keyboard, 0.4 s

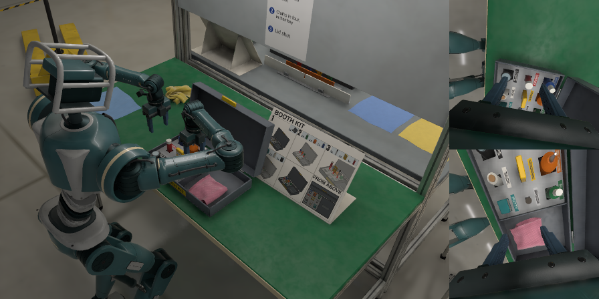R -105 1133 1303, -1 100 0, 74 1 67, 66. L -269 1132 1476, -1 100 0, 73 0 69, 66. Base. Camera 2094, 1 65 76, 100 -1 0

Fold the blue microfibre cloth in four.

B 1 61 -0.3
